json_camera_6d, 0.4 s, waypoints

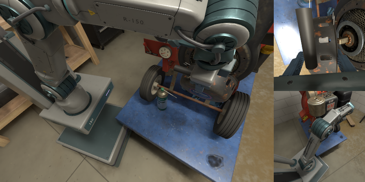R 206 -40 378, 37 27 89, 47 -88 7, 67. Base. Camera 775, -15 -60 -78
{"arm": {"position": [0.206, -0.040, 0.378], "rotation": [-0.803, -0.390, 0.451, 0.469, -0.880, 0.074], "gripper": 0.067}, "base": [0.000, 0.000, 0.000]}

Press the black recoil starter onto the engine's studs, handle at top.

{"arm": {"position": [0.208, -0.053, 0.379], "rotation": [-0.814, -0.384, 0.435, 0.468, -0.878, 0.101], "gripper": 0.058}, "base": [0.000, 0.000, 0.000]}
